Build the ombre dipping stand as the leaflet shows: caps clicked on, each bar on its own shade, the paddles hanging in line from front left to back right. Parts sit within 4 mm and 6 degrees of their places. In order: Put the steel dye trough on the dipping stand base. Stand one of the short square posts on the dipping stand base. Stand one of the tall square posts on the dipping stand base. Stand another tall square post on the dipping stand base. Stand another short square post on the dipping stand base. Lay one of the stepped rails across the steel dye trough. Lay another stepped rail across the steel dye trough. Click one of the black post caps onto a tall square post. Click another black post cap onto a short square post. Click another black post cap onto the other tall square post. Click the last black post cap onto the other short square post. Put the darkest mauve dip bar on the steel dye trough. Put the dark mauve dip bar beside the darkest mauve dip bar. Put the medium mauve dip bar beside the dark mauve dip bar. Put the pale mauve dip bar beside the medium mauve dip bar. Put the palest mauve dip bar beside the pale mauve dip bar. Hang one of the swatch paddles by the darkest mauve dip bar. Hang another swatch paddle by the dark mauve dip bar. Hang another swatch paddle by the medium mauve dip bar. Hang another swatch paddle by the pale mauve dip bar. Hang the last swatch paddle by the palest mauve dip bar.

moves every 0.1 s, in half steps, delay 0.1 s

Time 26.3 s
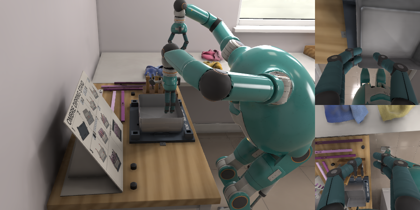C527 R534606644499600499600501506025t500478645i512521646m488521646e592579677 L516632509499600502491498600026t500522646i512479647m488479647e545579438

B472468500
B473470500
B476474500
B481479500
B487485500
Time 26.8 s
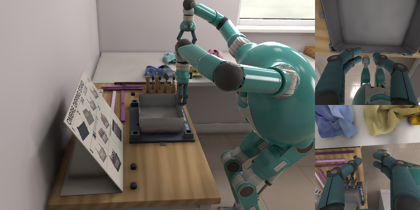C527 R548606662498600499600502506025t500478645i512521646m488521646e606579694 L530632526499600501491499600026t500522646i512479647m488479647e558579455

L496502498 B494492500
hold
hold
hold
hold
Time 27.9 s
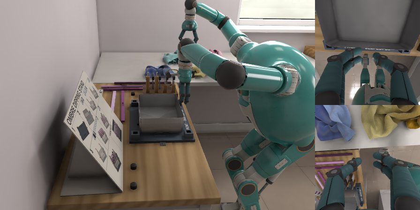C527 R550606664498600499600502506025t500478645i512521646m488521646e609579699 L531632530496600501491498600026t500522646i512479647m488479647e561579460

L499492591496500538500
L499492605497502546500
L499492609496500547500t500499500i500501500m500501500e468470607
L500492610496500547500t500496499i500503499m500503499e475472622
L498492611496500547500t500499500i500501500m500501500e483476631
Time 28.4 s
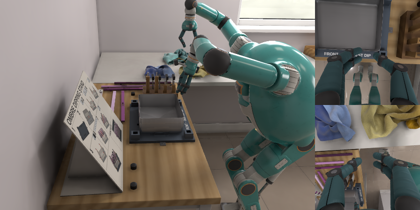C527 R550606665498600499600502506025t500478645i512521646m488521646e609579699 L530630555461592498492499600026t500522646i512479647m488479647e552573482

L496494610496500547500m500501500e494482636
L497494608496500547500e506488640
L500502603495500545500e515500635
L498512593497502541500e521512623
L498524562498502526500e515520581
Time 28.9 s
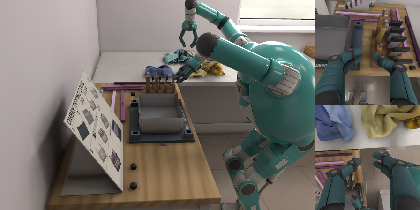C527 R550606665498600499600502506025t500478645i512521646m488521646e609579699 L528627585425566494492500600023t500520645i512480647m488481646e552569520

L500528527500500513500e506520541
L499520506e501514516
Le500500500
L500502500
hold
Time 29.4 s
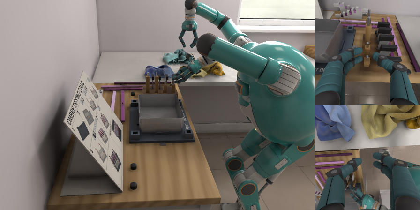C527 R550606665499600499600502506025t500478645i512521646m488521646e609579699 L527632594416555493492500600023t500520645i512480647m488481646e554573532

L500502500
L500512500
L500526500
L498540499499500497500
L498544499
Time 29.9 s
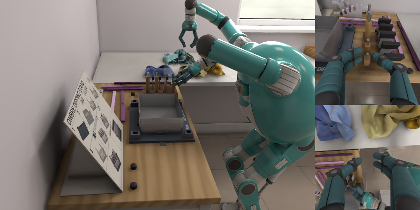C527 R550606665498600499600502506025t500478645i512521646m488521646e609579699 L527636594417555494492500600023t500520645i512480647m488481646e554574533

L500538500
L502528501
L501516498
hold
L500500500
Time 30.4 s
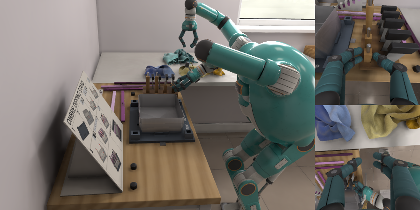C527 R550606665498600499600502506025t500478645i512521646m488521646e609579699 L527644594417556493492500600023t500520645i512480647m488481646e553580534

Lt500496500i500504500m500504500
Lt500495500i500505500m500505500
Lt500495500i500505500
Lt500495500i500505500m500505500
Lt500498499i500502499m500502499
Lt500494497i500504498m500504498
Lt500490495i500507497m500507497
